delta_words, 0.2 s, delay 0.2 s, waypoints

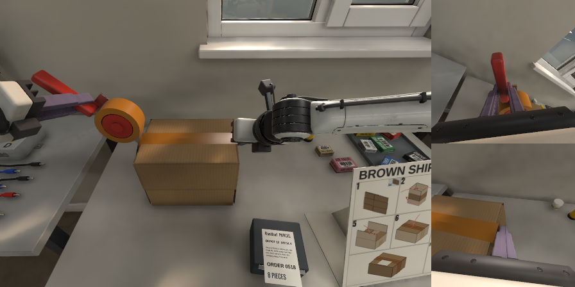R 73 391 431, -21 75 63, 98 17 11, 0. L -324 259 425, 32 37 87, 74 -67 1, 22. Base. Head 0 43. Camera 573, 0 68 73, 100 0 0

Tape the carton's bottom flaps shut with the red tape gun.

R right 1 tipaway 0 open 1 L right 20 up 15 tipleft 6 close 22 B500500500
